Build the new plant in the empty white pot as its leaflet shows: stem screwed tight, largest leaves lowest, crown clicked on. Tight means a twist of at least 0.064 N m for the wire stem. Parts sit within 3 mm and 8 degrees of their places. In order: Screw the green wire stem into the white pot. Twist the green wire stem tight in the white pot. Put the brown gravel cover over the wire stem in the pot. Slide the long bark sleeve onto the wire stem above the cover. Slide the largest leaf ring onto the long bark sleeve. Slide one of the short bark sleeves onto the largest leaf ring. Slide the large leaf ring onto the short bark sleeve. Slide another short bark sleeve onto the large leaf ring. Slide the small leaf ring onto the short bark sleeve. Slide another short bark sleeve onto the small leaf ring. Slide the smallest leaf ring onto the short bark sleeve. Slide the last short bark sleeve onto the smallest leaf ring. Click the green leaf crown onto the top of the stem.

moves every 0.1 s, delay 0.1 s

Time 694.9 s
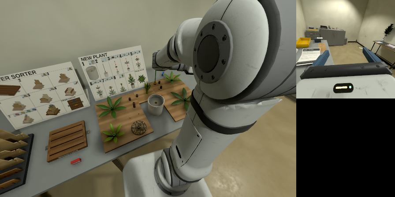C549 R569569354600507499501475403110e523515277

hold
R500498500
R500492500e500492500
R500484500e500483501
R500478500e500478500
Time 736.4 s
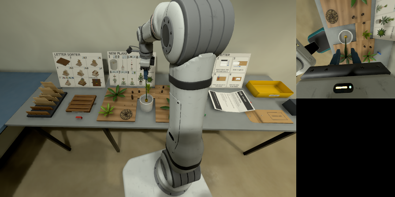C549 R495612388500600500511500599034e516520303

hold
R504498499500500505500
R508497499501500511500
R511497498502501516500
R510500498502501518500
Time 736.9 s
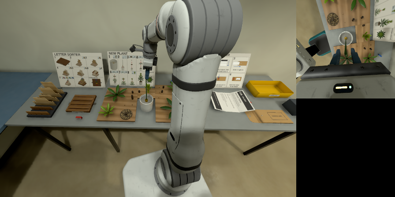C549 R497611388489599501511500599034e518520302

R508509499502500519500
R506518500502500519500
R505525500502500519500
R504529500503500519500
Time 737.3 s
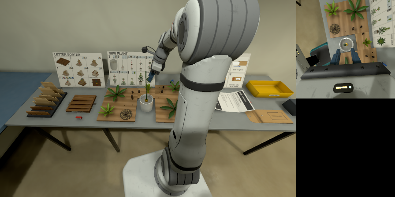C549 R500616388462593504512500599034e523519301

R503531500503500519500
R503533500502500519500
R502539500502500518500
R501545500502500517500
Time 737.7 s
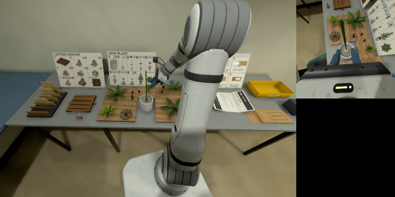C549 R502630387438578507512500599034e528523310

R498550500501500512500
R496550501501500506500
R495544501501500502500
R496534500
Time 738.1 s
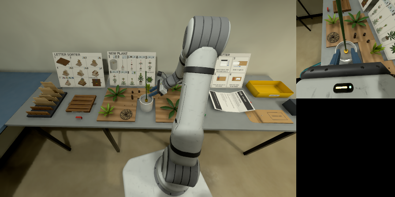C549 R501648387428568508512500599034e533533328

R498522500
R499512500
R499505500
R500502500
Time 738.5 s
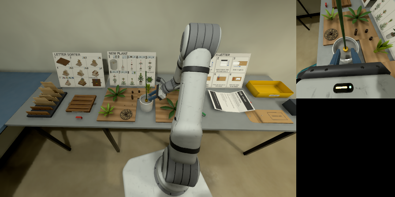C549 R500659388427568509512500599034e534539335

R500501500
hold
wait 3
R495505500
R490511500
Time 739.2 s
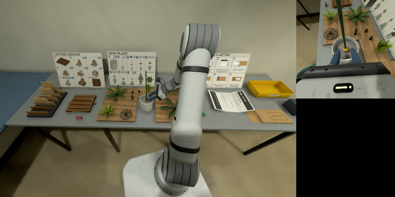C549 R500660388427568509512500599034e534539336

R487515501
R486515502
R489512501
R493507500
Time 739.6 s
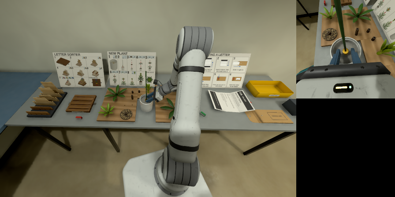C549 R495665388427568509512500599034e531542340

R497502500
hold
hold
R500500500500500500467
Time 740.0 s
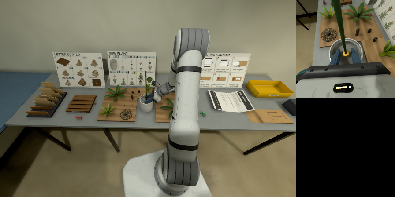C549 R493667388427568509512500599034e530543341

hold
hold
hold
hold
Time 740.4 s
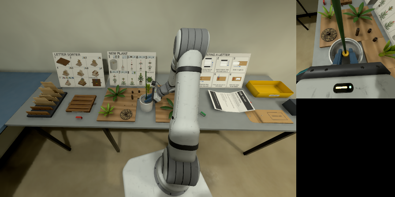C549 R493667388427568509512500599021e530543341

hold
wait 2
R500500500500505500500
R500500501500510500500
R500500501500512500500
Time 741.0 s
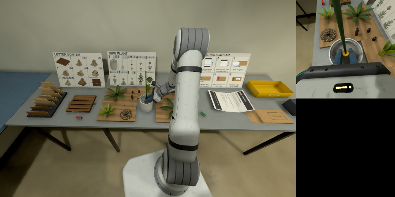C549 R493667388428568512516500599021e530543341

R501500501500512500500
R501500501499512500500
R501500501499512500500
R501500501500512500500
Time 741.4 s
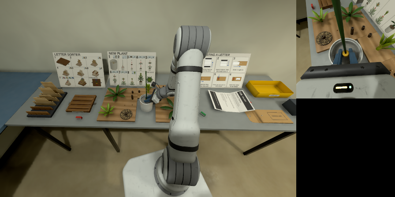C549 R493667389431568524533500594021e530541339

R501500500500513500500
R501500500500513500500
R501500500500512500500
R501500500500512500500
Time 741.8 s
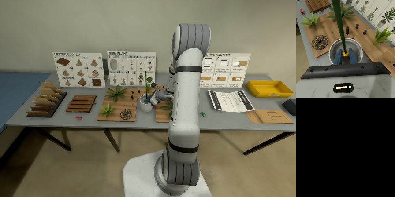C549 R493667389436568537550500587021e528539337

R500500501500512500500
R500500501500509500500
R500500500499506500500
R500500500500505500500
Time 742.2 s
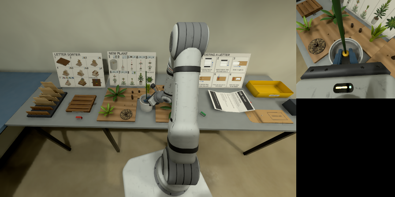C549 R493667389442568545561500579021e526538335

R500500500500499500500
hold
hold
hold
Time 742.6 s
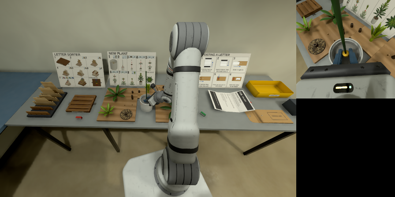C549 R493667389442568545561500579021e525538335

hold
R500500500500502500500
R500500500500504500500
hold
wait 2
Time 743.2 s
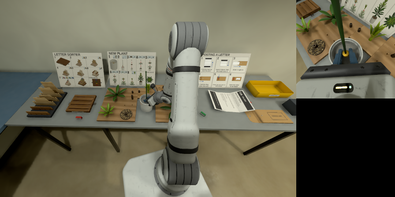C549 R493667389444568547564500577021e525538335

R500500500500502500500
hold
R500500500500502500500
hold
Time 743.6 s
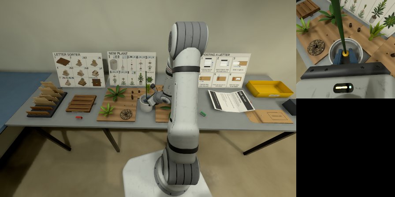C549 R493667389444568547565500576021e525537335

hold
R500500500500501500511
hold
hold
hold
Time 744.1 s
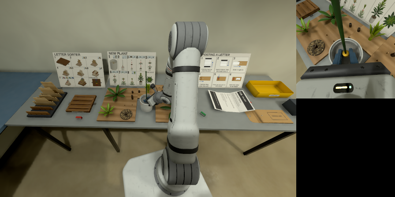C549 R493667389445568548565500576027e525537335

R501499500
R504494497
R509489493501500500495
R512484488
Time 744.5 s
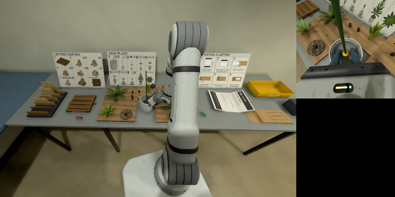C549 R494667389445568548566500576032e525537333

R512482485500498500500
R503480477500493501500
R491482470500488501500
R474491468500486501500
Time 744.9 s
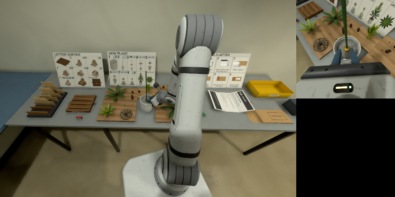C549 R497659382442568546562500578027e528531325

R460502470500485500500
R453514478500485500500
R452523485500486500500
R455529492500489500500
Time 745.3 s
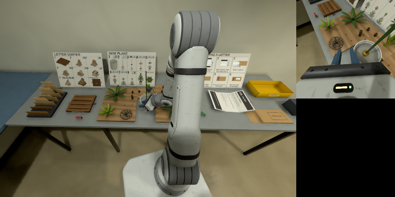C549 R483659370434567533545500589027e522530324

R460531496499491499500
R469527499500493499500
R478521501500495500500
R487513501500497500500
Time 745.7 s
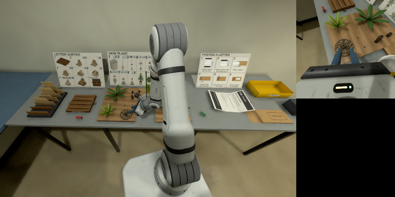C549 R466671368431568523532500595027e510539335

R493507501500498500500
R497503500
hold
hold
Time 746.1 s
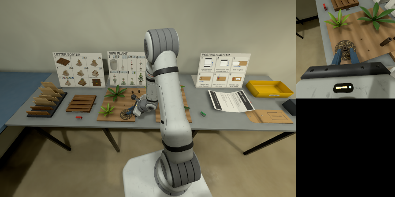C549 R462675368430568521528500596027e507543339

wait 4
R497503501
R493507501
R489510502
R488510503
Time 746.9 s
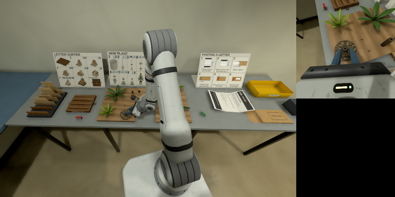C549 R461677369430568521529500596027e505545340

R489510503
R491509502
R493507501
R496504501
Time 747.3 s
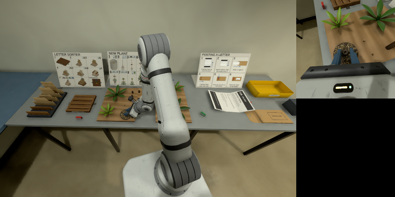C549 R456681370430568521528500596027e501549343

R498501501
hold
R500500500
R500500500500500500473
hold
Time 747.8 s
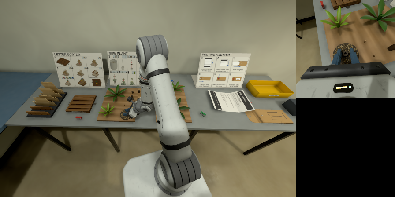C549 R455682370430568521529500596027e500550343

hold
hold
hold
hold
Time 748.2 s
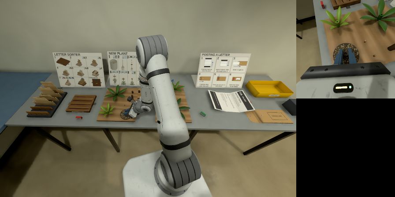C549 R455682370430568521528500596016e500550343

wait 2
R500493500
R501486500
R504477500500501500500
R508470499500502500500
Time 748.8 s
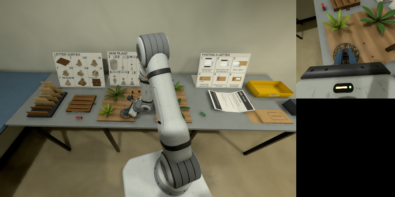C549 R455679370430568521529500596017e501547341

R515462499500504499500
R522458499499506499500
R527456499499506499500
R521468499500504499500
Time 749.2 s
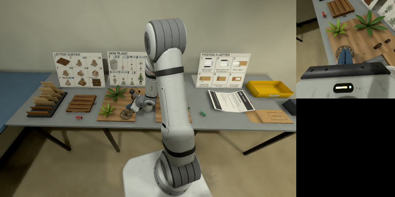C549 R462662370432569525535500594000e508535329

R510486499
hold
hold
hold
